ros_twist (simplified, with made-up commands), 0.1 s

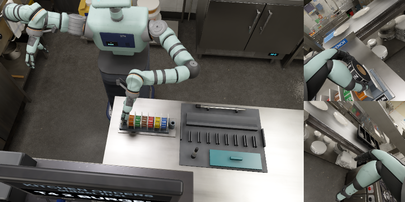R 396 -300 363, 0 0 -100, 92 -39 0, 81, tips 13 -10 103, 18 89 104, 3 90 105. L 533 86 139, 0 -23 -97, -100 1 0, 52, tips 13 -5 105, 19 -70 105, 6 -70 105. Base. Camera 1088 260 1249, -50 -3 -87, -7 100 0

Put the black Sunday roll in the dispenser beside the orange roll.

right_twist: {linear: {x: 0.000, y: 0.000, z: 0.000}, angular: {x: 0.00, y: 0.00, z: 0.00}}
right_gripper: {position: 0.081}
right_thumb: {thumb_x: 0.000, thumb_y: 0.000, thumb_z: 0.000}
right_index: {index_x: 0.000, index_y: 0.000, index_z: 0.000}
right_middle: {middle_x: 0.000, middle_y: 0.000, middle_z: 0.000}
left_twist: {linear: {x: 0.003, y: 0.002, z: -0.020}, angular: {x: 0.00, y: 0.00, z: 0.00}}
left_gripper: {position: 0.037}
left_thumb: {thumb_x: 0.000, thumb_y: 0.000, thumb_z: 0.000}
left_index: {index_x: 0.000, index_y: 0.000, index_z: 0.000}
left_middle: {middle_x: 0.000, middle_y: 0.000, middle_z: 0.000}
cmd_vel: {linear: {x: 0.000, y: 0.000}, angular: {z: 0.00}}
